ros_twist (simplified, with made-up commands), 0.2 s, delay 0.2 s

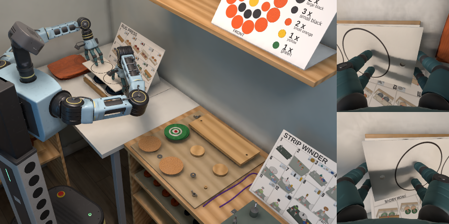R 521 -78 130, 11 29 -95, 24 92 31, 80, tips 19 -49 131, 19 47 132, -19 46 131, -19 -50 131. L 593 180 129, -5 -31 -95, 25 92 -31, 77, tips 19 47 131, 19 -46 131, -19 -46 131, -19 48 131. Base. Camera -672 -1244 1257, 63 46 -63, 59 -81 1

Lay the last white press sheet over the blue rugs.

right_twist: {linear: {x: -0.002, y: -0.001, z: -0.039}, angular: {x: 0.00, y: 0.00, z: 0.00}}
right_gripper: {position: 0.078}
right_thumb: {thumb_x: 0.000, thumb_y: 0.000, thumb_z: 0.000}
right_index: {index_x: 0.000, index_y: 0.000, index_z: 0.000}
right_middle: {middle_x: 0.000, middle_y: 0.000, middle_z: 0.000}
right_ring: {ring_x: 0.000, ring_y: 0.000, ring_z: 0.000}
left_twist: {linear: {x: -0.003, y: 0.000, z: -0.037}, angular: {x: 0.00, y: 0.00, z: 0.00}}
left_gripper: {position: 0.074}
left_thumb: {thumb_x: 0.000, thumb_y: 0.000, thumb_z: 0.000}
left_index: {index_x: 0.000, index_y: 0.000, index_z: 0.000}
left_middle: {middle_x: 0.000, middle_y: 0.000, middle_z: 0.000}
left_ring: {ring_x: 0.000, ring_y: 0.000, ring_z: 0.000}
cmd_vel: {linear: {x: 0.000, y: 0.000}, angular: {z: 0.00}}
